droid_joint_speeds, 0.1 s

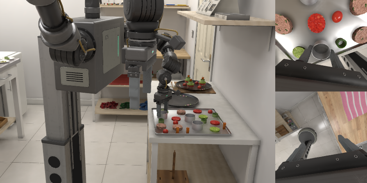R joints -9 131 13 111 -75 38 124, 386 -507 1302, 0 0 -100, 0 -100 0, 110. L joints 69 61 -105 132 -70 -30 133, 301 353 915, 0 0 -100, -42 -91 0, 58. Torso joints 871. Base. Camera 541 -1146 1521, -24 92 -30, 97 25 2

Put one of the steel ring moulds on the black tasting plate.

[0.01, 0.00, 0.00, 0.01, 0.00, 0.00, 0.01, 0.00, 0.11, 0.38, 0.10, 0.03, -0.01, 0.20, -0.34, 0.49, -0.001, 0.000, 0.000, 0.00]
